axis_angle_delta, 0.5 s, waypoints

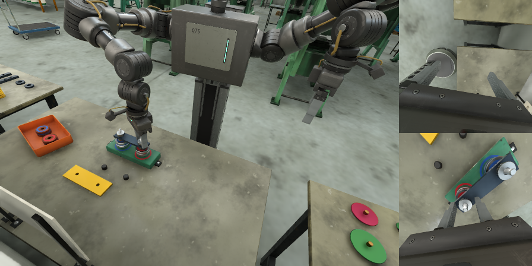R 525 -127 99, 0 1 -100, -60 -80 0, 43. L 440 389 338, 0 0 -100, 96 -28 0, 110. Base. Camera 981 189 612, -74 -16 -65, -29 95 10

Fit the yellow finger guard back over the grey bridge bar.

right position: 0.1 0.0 3.0; rotation: 0.05 -0.02 -1.00 0.5
left position: 0.0 0.0 0.0
base: 0.0 0.0 0.0
